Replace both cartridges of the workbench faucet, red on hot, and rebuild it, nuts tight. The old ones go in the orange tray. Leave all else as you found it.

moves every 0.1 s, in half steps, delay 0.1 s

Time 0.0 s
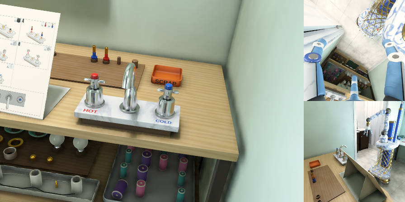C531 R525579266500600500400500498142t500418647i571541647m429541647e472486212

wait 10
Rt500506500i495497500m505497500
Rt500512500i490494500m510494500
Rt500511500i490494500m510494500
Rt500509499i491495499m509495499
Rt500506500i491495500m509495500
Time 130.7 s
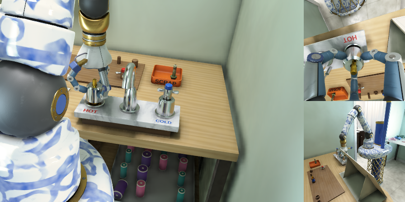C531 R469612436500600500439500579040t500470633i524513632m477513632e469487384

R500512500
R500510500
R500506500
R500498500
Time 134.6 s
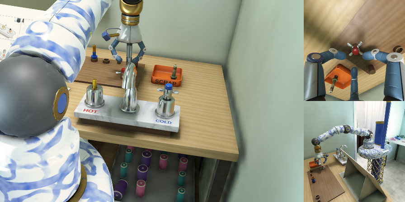C531 R489616497500600500490500599044t500470632i526515632m474515632e475532419

R499518504500486500500
R498526506500484500500
R498530506502486501500
R499540502500492500500
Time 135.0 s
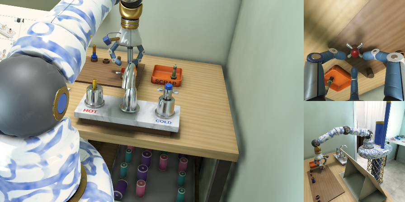C531 R489622498500600500478500598044t500470632i526515632m474515632e476536420

R500546500500496500500
R497540497
R495528494t500504500i498499500m502499500
R490516491t500506500i496497500m504498500
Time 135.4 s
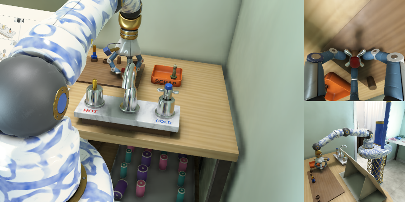C531 R488629497500600500477500597043t500471632i526515632m474515632e476540421

R488506490m504498500
Rt500504500i496498500m504498500
Rt500503500i496498500m504498500
Ri496498500m504498500
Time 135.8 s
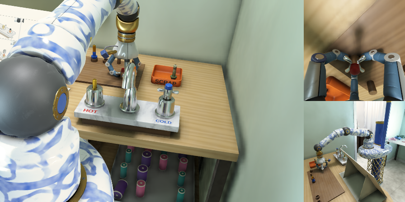C531 R487630496500600500477500597030t500477632i520512632m480512632e475537421

Rt500502500i496498500m504498500
Rt500503500i496498500m504498500
Ri496498500m504498500
Rt500503500i496497500m504498500
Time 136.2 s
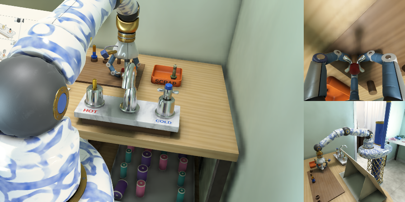C531 R487630496500600500477500597023t500480632i517510632m484510632e475538421

Rt500499500i501500500m504498500
Ri501500500m504497500
Rt500500499i499499499m500499499
Rt500504499i495497498m502499498
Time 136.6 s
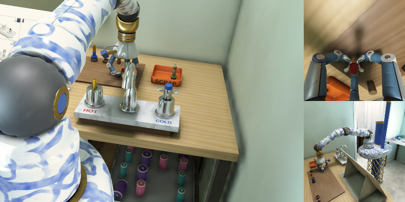C531 R487630496500600500477500597021t500479632i517510632m486508632e475538421

Rt500506498i492495496m504498497
hold
Rm505497497
hold
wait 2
